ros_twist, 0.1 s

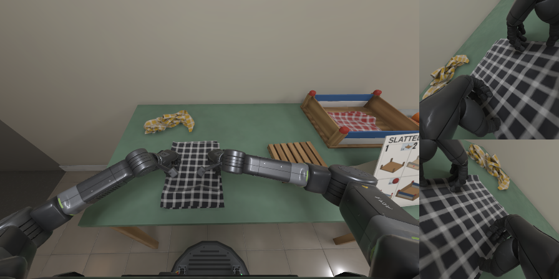R 436 -20 23, 2 1 -100, 93 37 2, 45, tips 15 17 124, 21 77 126, 4 77 125, -13 77 122, -28 79 109. L 432 160 22, 2 -1 -100, -93 38 -2, 45, tips 15 -17 124, 21 -76 126, 4 -77 125, -13 -78 122, -28 -80 109. Base. Head 0 48. Camera 71 1 621, 67 0 -74, 0 -100 0

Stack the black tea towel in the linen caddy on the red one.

right_twist: {linear: {x: -0.002, y: -0.004, z: -0.011}, angular: {x: 0.00, y: 0.00, z: 0.00}}
right_gripper: {position: 0.045}
right_thumb: {thumb_x: 0.000, thumb_y: 0.000, thumb_z: 0.000}
right_index: {index_x: 0.000, index_y: 0.000, index_z: 0.000}
right_middle: {middle_x: 0.000, middle_y: 0.000, middle_z: 0.000}
right_ring: {ring_x: 0.000, ring_y: 0.000, ring_z: 0.000}
right_little: {little_x: 0.000, little_y: 0.000, little_z: 0.000}
left_twist: {linear: {x: 0.009, y: 0.004, z: -0.011}, angular: {x: 0.00, y: 0.00, z: 0.00}}
left_gripper: {position: 0.045}
left_thumb: {thumb_x: 0.000, thumb_y: 0.000, thumb_z: 0.000}
left_index: {index_x: 0.000, index_y: 0.000, index_z: 0.000}
left_middle: {middle_x: 0.000, middle_y: 0.000, middle_z: 0.000}
left_ring: {ring_x: 0.000, ring_y: 0.000, ring_z: 0.000}
left_little: {little_x: 0.000, little_y: 0.000, little_z: 0.000}
cmd_vel: {linear: {x: 0.000, y: 0.000}, angular: {z: 0.00}}
head: {pan: 0.00, tilt: 0.00}
